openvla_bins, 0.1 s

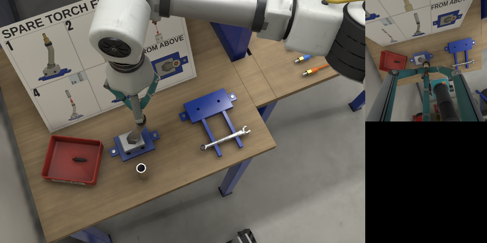R -96 -28 839, -2 37 93, 94 32 -11, 5, tips 0 -9 199, 8 4 199, -8 5 199. Camera 980, 1 -37 -93

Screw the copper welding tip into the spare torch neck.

128 128 128 127 144 166 0 128 128 128 128 128 128 128 128 128
